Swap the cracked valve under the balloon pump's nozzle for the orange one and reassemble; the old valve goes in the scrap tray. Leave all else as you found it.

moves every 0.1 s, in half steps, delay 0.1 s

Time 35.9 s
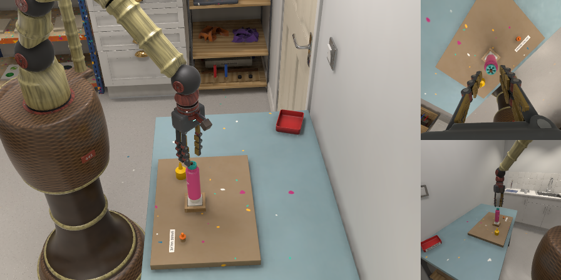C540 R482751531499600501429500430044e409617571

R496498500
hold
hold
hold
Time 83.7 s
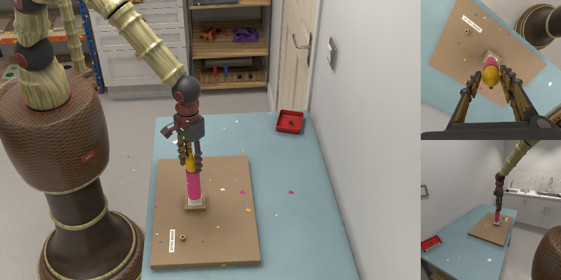C540 R482760531500600500421500562047e410625571

R498496500500386500500
R496496500502386500500
R496496500502386500500
R496496500500386500500
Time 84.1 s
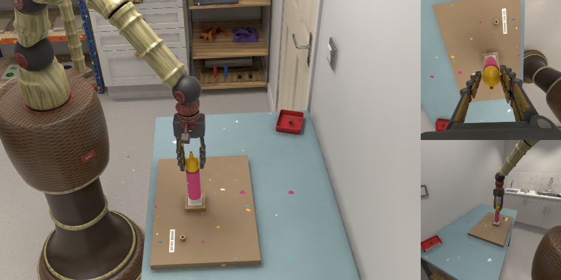C540 R482759531500600500401500484047e410625571

R496496500500392500481
R496496500500426500500
R498496500500462500500
Re496520502
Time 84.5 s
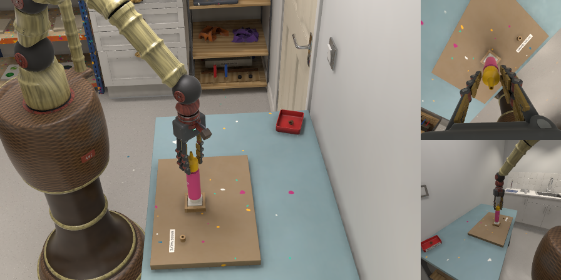C540 R482759531499600500429499430047e410624571

hold
R496496500500500498500
Re502516496
hold
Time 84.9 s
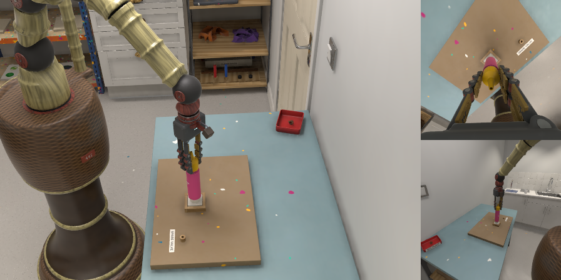C540 R482759531500600500433500426039e409625572

hold
hold
R496496500500546500500
R496498500500592500500
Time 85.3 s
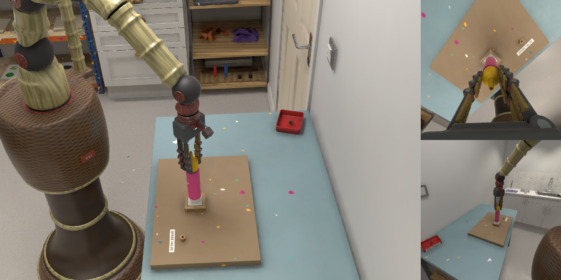C540 R482759531500600500431500428038e409626572

R498498500500614500500
R498498500500614500500
R498498500500616500500
R496498500498616500500
